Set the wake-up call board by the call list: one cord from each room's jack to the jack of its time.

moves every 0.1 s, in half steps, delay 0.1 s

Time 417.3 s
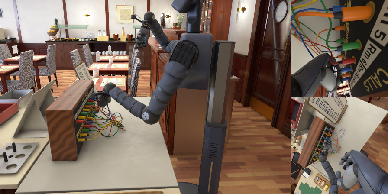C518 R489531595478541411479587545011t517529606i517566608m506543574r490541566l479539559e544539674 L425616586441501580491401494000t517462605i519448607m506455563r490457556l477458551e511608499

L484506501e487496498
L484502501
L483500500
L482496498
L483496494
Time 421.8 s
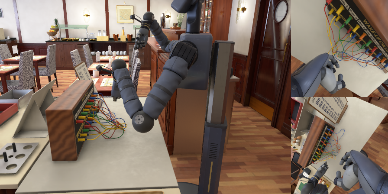C518 R489531595478541411479587545011t517529606i517566608m506543574r490541566l479539559e544539674 L466593543502543590517411542011t517471606i518434608m506457574r490460567l479461560e503599458

L509494480503516517500
L504494487504512513500
L504498493503508506500
hold
hold
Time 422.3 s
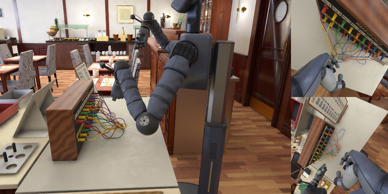C518 R489531595478541411479587545011t517529606i517566608m506543574r490541566l479539559e544539674 L468591538510541591535413536011t517471606i518434608m506457574r490460567l479461560e508597450

hold
hold
hold
hold
hold
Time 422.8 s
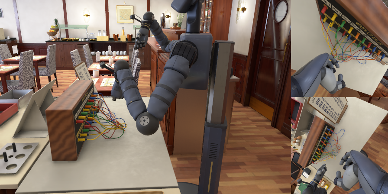C518 R489531595478541411479587545011t517529606i517566608m506543574r490541566l479539559e544539674 L469591538510541591535413536011t517471606i518434608m506457574r490460567l479461560e508597450

hold
hold
hold
hold
hold
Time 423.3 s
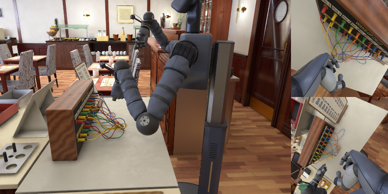C518 R489531595478541411479587545011t517529606i517566608m506543574r490541566l479539559e544539674 L469591538510541591535413536011t517471606i518434608m506457574r490460567l479461560e508597450

done
